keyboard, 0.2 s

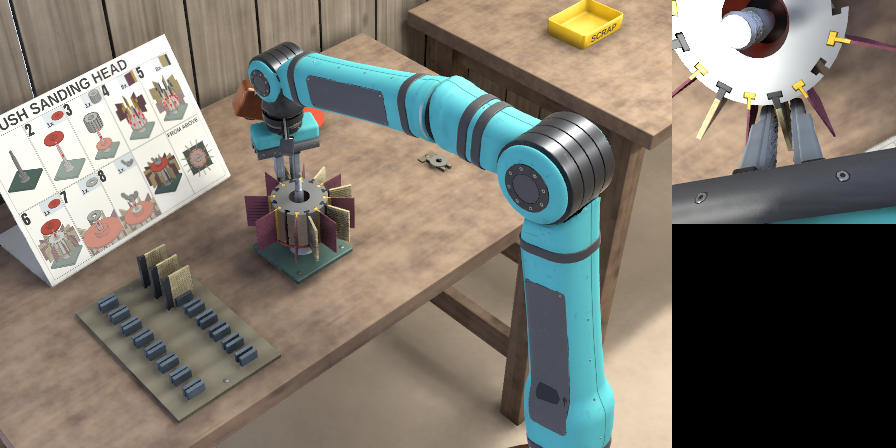R -115 1115 1421, 0 100 0, -94 0 -33, 13. Camera 2025, -2 65 76, 100 3 0

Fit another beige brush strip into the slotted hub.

> r13
